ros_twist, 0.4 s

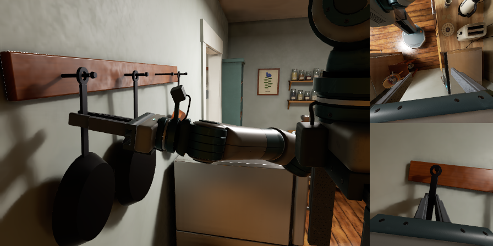R 895 196 1775, 98 12 17, 12 -99 0, 20. L 474 372 1651, 0 0 -100, 0 100 0, 128. Camera 564 617 1857, 25 -95 -19, -97 -25 -2

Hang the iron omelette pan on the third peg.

right_twist: {linear: {x: -0.005, y: -0.002, z: 0.003}, angular: {x: 0.00, y: 0.00, z: 0.00}}
right_gripper: {position: 0.000}
left_twist: {linear: {x: 0.000, y: -0.001, z: 0.000}, angular: {x: 0.00, y: 0.00, z: 0.00}}
left_gripper: {position: 0.128}
